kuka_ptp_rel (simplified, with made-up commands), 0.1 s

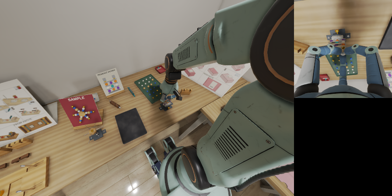R joints 16 -6 130 4 45 -73, 291 -87 114, 0 -1 -100, 58 82 -1, 9, tips 0 -12 132, 11 6 132, -11 6 132. Torso joints 166. Base. Head -28 55. Camera 44 176 605, 51 -27 -82, -47 -88 0

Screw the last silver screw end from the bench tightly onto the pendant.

PTP_REL {A1 -0.01, A2 0.12, A3 0.09, A4 0.01, A5 -0.22, A6 -0.01}
GRIP(0.0)
